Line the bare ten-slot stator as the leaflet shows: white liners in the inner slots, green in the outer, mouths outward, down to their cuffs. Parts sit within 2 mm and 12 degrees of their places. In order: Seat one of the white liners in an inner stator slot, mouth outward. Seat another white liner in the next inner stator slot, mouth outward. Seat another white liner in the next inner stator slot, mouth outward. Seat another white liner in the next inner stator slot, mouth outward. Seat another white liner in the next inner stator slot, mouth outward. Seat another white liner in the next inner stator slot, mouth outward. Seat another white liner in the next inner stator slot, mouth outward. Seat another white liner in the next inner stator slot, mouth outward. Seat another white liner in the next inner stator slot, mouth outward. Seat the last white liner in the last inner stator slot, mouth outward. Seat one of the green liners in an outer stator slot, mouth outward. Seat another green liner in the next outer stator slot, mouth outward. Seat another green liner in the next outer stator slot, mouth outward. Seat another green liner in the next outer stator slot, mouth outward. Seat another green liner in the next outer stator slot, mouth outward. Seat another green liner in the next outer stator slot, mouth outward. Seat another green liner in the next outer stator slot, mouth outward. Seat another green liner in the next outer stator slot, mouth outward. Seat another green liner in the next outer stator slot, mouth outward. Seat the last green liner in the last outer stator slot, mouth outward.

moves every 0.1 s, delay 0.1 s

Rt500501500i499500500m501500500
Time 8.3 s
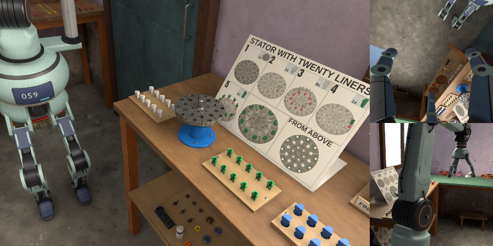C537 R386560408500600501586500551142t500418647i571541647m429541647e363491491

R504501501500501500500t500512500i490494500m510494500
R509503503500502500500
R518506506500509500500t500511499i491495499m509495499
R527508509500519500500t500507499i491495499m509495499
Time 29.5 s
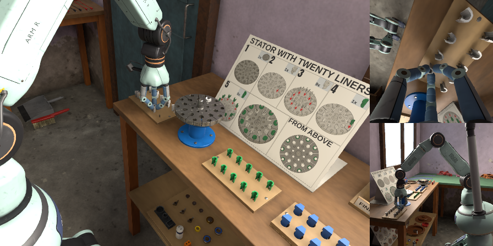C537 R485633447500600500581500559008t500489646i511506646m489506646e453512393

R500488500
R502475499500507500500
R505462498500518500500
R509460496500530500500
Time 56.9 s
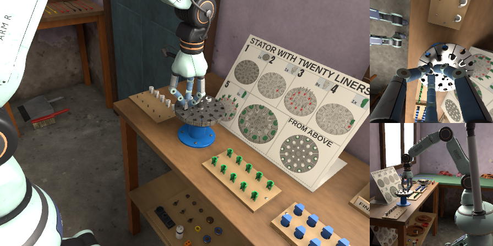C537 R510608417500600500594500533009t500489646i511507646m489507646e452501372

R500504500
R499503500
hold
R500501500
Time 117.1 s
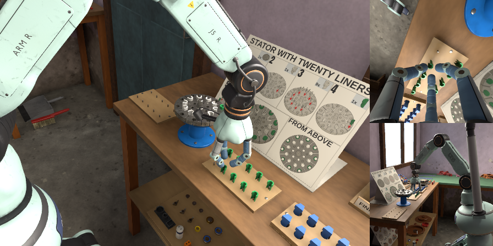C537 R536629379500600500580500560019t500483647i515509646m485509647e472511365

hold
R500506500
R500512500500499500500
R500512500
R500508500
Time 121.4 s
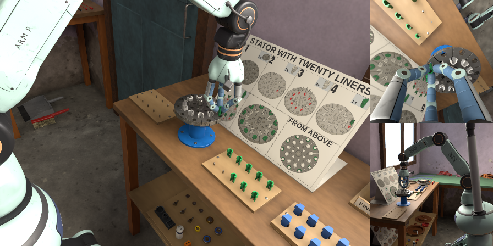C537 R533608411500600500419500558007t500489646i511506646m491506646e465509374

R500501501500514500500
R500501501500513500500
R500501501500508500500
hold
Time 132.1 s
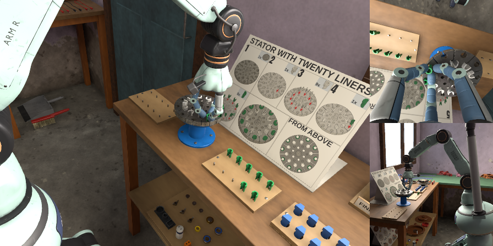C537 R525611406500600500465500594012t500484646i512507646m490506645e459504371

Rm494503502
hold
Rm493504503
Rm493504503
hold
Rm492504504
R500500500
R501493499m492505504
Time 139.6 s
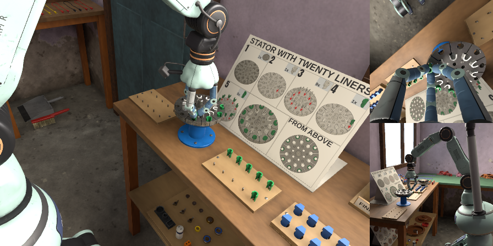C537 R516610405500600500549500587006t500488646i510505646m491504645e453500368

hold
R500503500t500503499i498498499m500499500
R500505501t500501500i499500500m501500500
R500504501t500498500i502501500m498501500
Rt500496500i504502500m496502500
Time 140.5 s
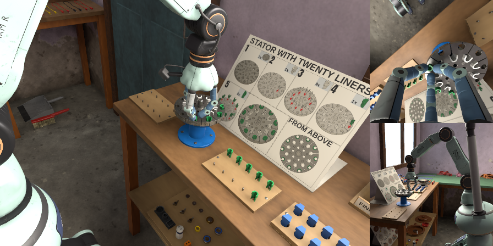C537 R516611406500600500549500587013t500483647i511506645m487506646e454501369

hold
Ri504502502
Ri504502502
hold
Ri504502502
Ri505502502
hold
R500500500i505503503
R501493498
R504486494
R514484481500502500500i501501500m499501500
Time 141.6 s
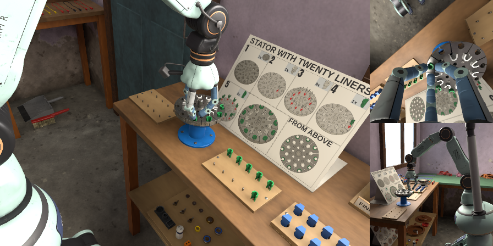C537 R516609405500600500549500587017t500483647i516509648m487506646e453500368

R524487468499504500500i499500499m498502500
R530497459499508500500i498500499
R532507455500512500500
R533514455500513500500m499501501
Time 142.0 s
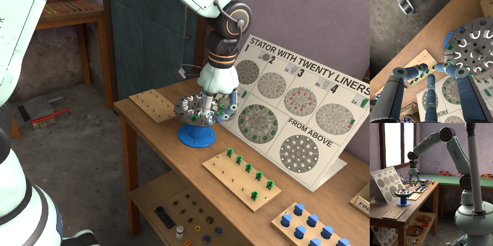C537 R527606391500600500557500582019t500483647i516509647m485508646e455500365

R531519457500513499500
R532522456499514499500
R530522458499513499500
R528522461499511499500
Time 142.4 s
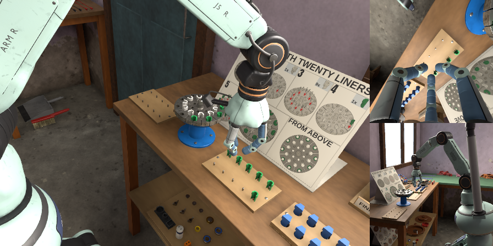C537 R542614372499600500572500569019t500483647i515509647m484509647e467506361

R524521466500509500500
R518523475500505500500
R511524485499502499500
R505520493
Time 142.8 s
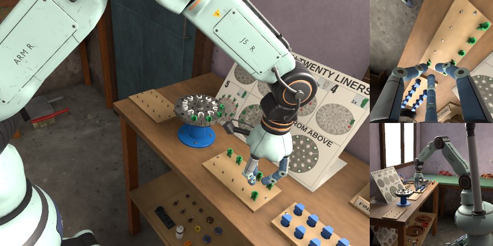C537 R552624359499600500579500561019t500483647i515509647m485509647e478514356

R501513498
R500506500
hold
hold
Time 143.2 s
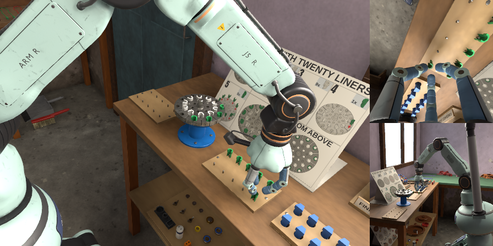C537 R553629358500600500580500561019t500483647i515509647m485509647e481517356

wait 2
R500506500
R499512500
R499512500500499500500
R500508500
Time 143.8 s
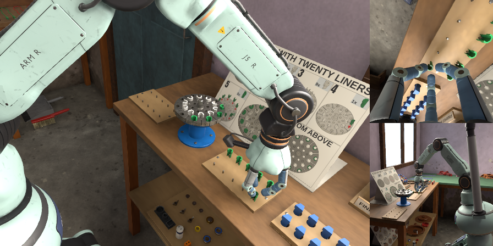C537 R553631358500600500580500561019t500483647i515509647m485509647e482518356

R500504500
hold
R500500500
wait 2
Rt500505500i495497500m505497500
hold
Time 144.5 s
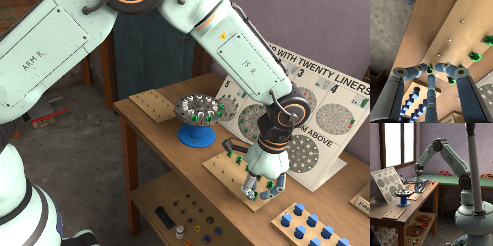C537 R552634358500600500579500561019t500483647i515509647m485509647e483519356

Rt500505500i495497500m505497500
Rt500502499i497498498m503498498
Rt500505498i493496496m507496496
Ri493496496m507496496
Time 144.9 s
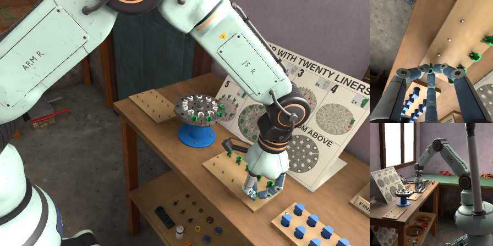C537 R552633358500600500579500561009t500488647i511507647m489506647e483519356

Rt500505498
hold
hold
hold
R500496500
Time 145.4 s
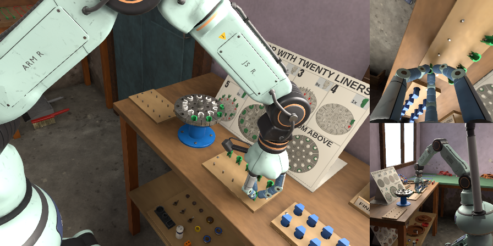C537 R552633358500600500579500561007t500488646i510506646m490505646e483519356

R500487500
R498475503
R493464509
R484463520
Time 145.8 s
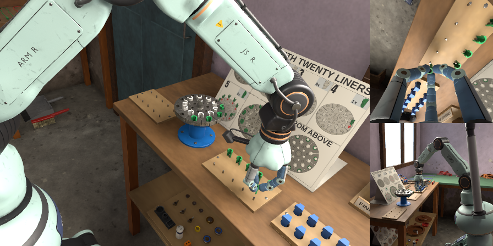C537 R552626359500600500579500561007t500488646i510506646m490505646e480516356

R474469533
R468475541500501501500
R466476543
R466476543
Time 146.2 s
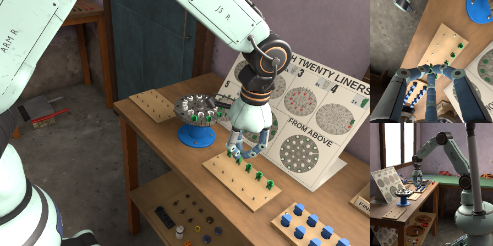C537 R540612373500600499580500561007t500488646i510506646m490505646e468507360

R467478542501501500500
R466483544t500506497i495496497m505497497
R465489545
R465494544
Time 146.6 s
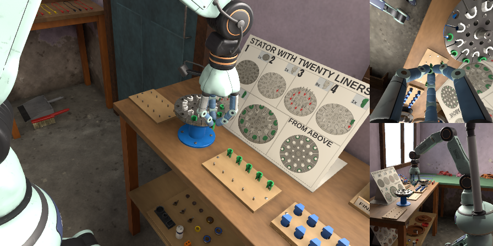C537 R524604392501600500580499560007t500489646i510506646m490506646e454499363

R466498542
R471503536501501501500
R479508528
R487512518
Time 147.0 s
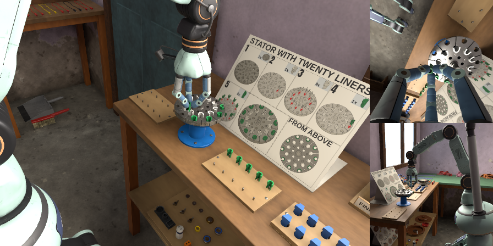C537 R510604408501600500581500559007t500489646i510506646m490506646e447497366

R494512508m504496498
R498509502
hold
hold
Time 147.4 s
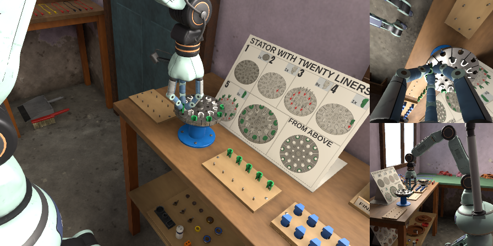C537 R507608411500600500581500559007t500489646i510506646m489505646e448498368

hold
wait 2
R500501499500503500500
R500502499500507500500
R501503499
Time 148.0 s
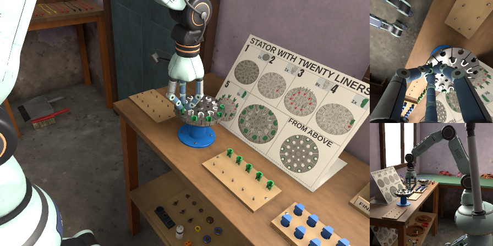C537 R507608411500600500582500558007t500489646i510506646m489505646e448498368

R501504500
R500504500
R500503500
R500502500
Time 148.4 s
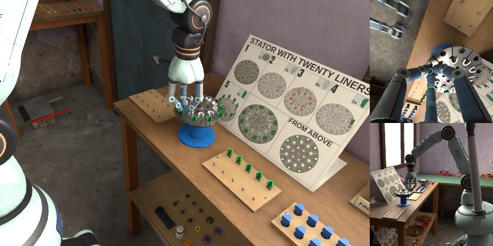C537 R507610411500600500584500554007t500489646i510506646m489505646e449499369

hold
hold
hold
R500502500t500503499i498498499m503498499
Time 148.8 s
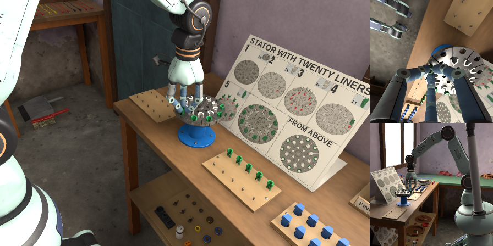C537 R507610411500600500584500554007t500489646i510506646m489505646e449499369

R500504500t500501500i499500500m501500500
Rt500498500i502501500m498501500
R500501500t500496500i504502500m496502500
hold
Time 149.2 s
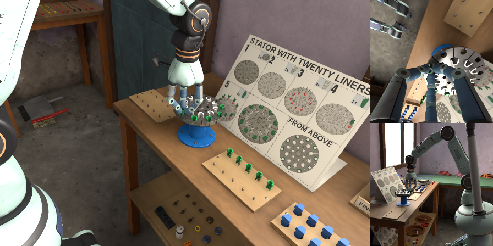C537 R507611411500600500584500554010t500487647i510506646m488506647e450499369

hold
Ri504502501
hold
Ri505503502
hold
Ri505503502
Ri505503502
hold
Ri506503503
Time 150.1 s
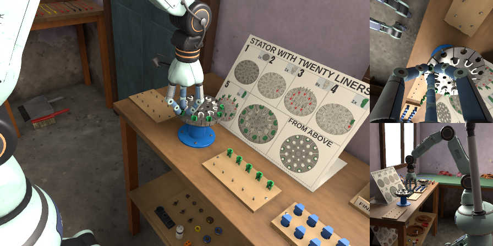C537 R507611411500600500584500554015t500484647i513508645m485508647e450499369

hold
R501499500
R503492500i506503503
R510486496i506503502
R525484488t500499500i501501500
R540487481500499500500i498499499m500501500
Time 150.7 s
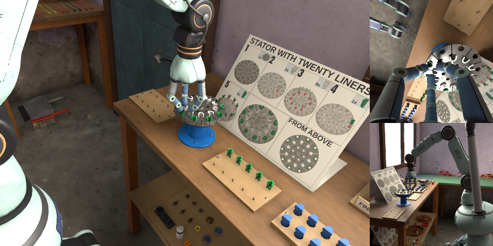C537 R509608410500600500584500554019t500484647i518510648m485508647e449498368

R549494477499498500500t500499500i497498499
R550502476499497500500t500499500
R548511477500496500500
R541522480500497500500
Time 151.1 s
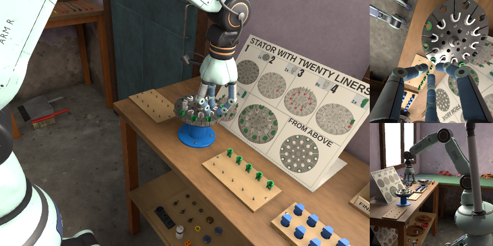C537 R529605402500600500583500556019t500483646i516509647m485508647e459503368

R527535487499497499500
R513543494
R505540498500499499500
R502531499
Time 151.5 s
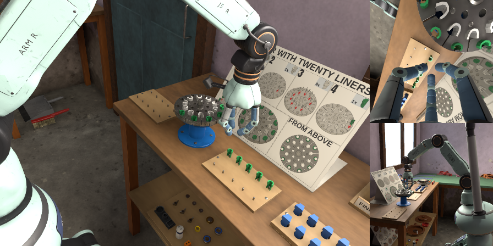C537 R542618396499600500580501560019t500483647i516509647m485508647e472513370

R501521500
R500513501
R499506500
hold
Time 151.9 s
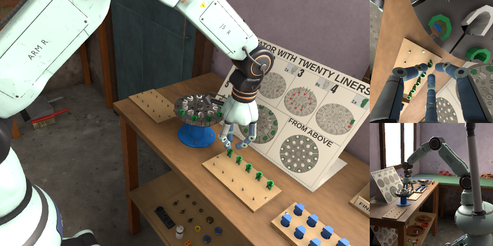C537 R543628396500600500580500560019t500483647i516509647m485508647e476517371

hold
hold
hold
R501506500500499500500
R501511500
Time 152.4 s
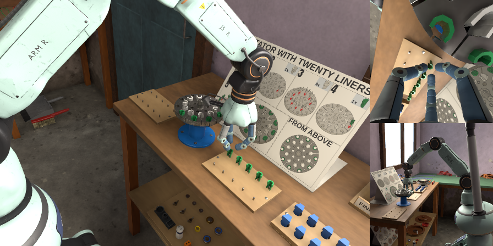C537 R543629396500600500580500560019t500483647i516509647m485508647e476517371

R500512499
R500509499
R500505500
hold
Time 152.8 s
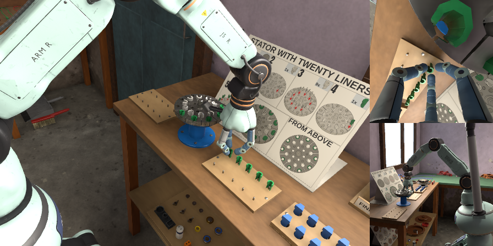C537 R543633395500600500579500561019t500483647i516509647m485508647e478519372

R500500500500499500500
hold
hold
Rt500505500i495498500m505497500
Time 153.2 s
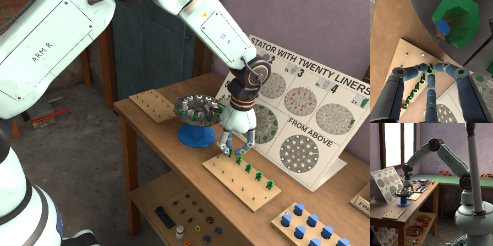C537 R543634395500600500579500561019t500483647i516509647m485508647e478519372

hold
Rt500505500i495497500
Rt500501500i497498499m502499499
Rt500504498i494496497m506496497
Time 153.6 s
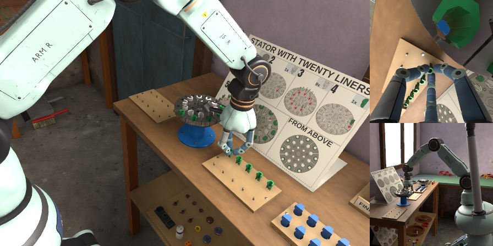C537 R543634395500600500579500561010t500487647i511507647m489506647e478519372

Rt500505497i493496496m507496496
Rt500506497i493496496
Rt500504498i495497497m505497497
Rt500503499i496498498m503498498
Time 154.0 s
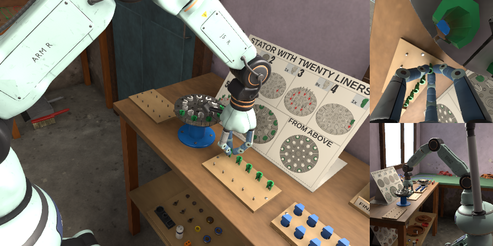C537 R543634395500600500579500561007t500488646i510506646m491505646e478519372

hold
R500498500
R500491500
R500481500500501500500
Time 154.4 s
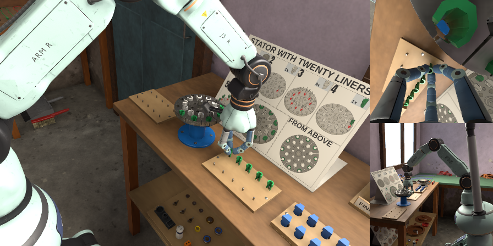C537 R543633395500600500579500561007t500488646i510506646m491505646e478519372

R499466501500503500500
R497453502500506500500
R493446505500512500500
R486448509500517500500t500505498i496496498m504496498
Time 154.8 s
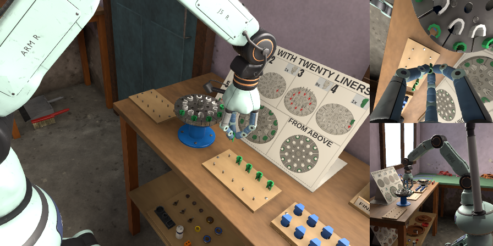C537 R542616396500600500583500555007t500488646i510506646m491505646e472513370

R473462519500520501500i495496497
R460478528500521501500m505496498
R453491533500521501500i494496497
R451497534500522500500t500505497
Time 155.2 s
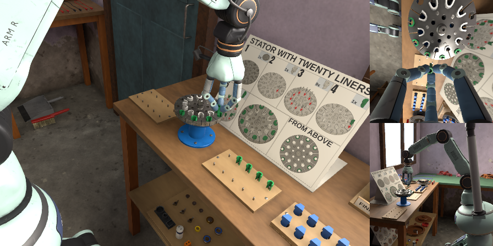C537 R528602405500600500596500528007t500488646i510506646m491505646e460504369

R454500532500519500500
R459502528501514501500
R468508522501508501500
R479514515500504501500
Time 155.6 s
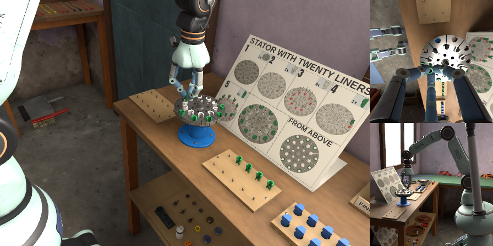C537 R509602417501600500600499503006t500488646i510506646m491505646e449499370

R489515508t500504499i496496498m504497498
R496513503i497497498m503497498
R499507500
R500502500
